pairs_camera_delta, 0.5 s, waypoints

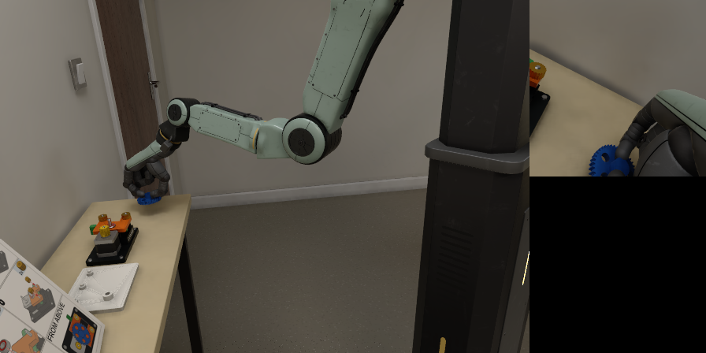R -312 57 1084, 3 93 37, -97 -6 22, 6, tips 22 38 128, 24 71 131, 8 54 76, -13 51 68. Base. Camera 1313, -6 -93 -36

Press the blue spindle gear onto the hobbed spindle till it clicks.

position x=-27 y=+1 z=-112 rotation rx=+0.1 ry=-0.2 rz=+0.3 grip=-6 thumb thumb_x=+1 thumb_y=+7 thumb_z=-3 index index_x=+1 index_y=-7 index_z=-4 middle middle_x=+0 middle_y=+0 middle_z=+0 ring ring_x=+0 ring_y=+0 ring_z=-1 | base forward=+0 left=+0 turn_left=+0.0
